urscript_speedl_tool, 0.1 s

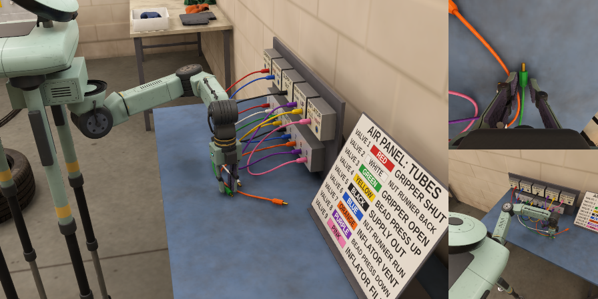R -21 776 1166, 0 100 0, -92 0 -40, 22. Base. Camera 800, -2 49 87, 100 4 0

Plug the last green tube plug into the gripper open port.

speedl(in_tool([0.000, 0.000, 0.000, 0.00, 0.00, 0.00]), a=5)
rq_move(255)
set_base([0.000, 0.000, 0.00])
